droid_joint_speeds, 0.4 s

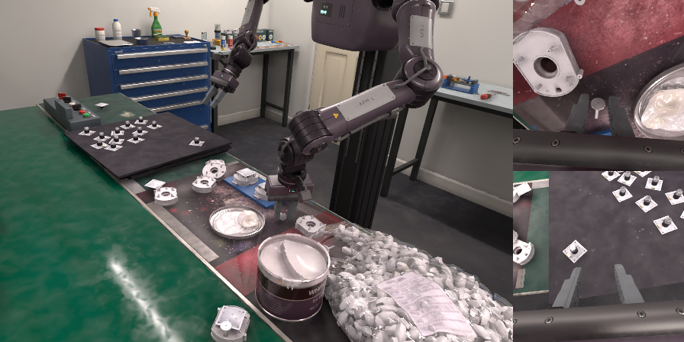R joints 38 85 -90 124 3 -32 -100, 426 -286 152, 66 12 -74, 18 -98 0, 42. L joints 32 40 -41 62 -75 -25 -19, 463 300 20, -7 -20 -98, 95 -31 0, 26. Torso joints 832. Base. Camera 949 965 557, -46 -77 -45, -87 49 5

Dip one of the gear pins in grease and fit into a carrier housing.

[0.00, 0.00, 0.00, 0.00, 0.00, 0.00, 0.00, 0.62, 0.00, -0.01, -0.01, -0.02, 0.02, 0.00, -0.01, 0.89, 0.000, 0.000, 0.000, 0.000]
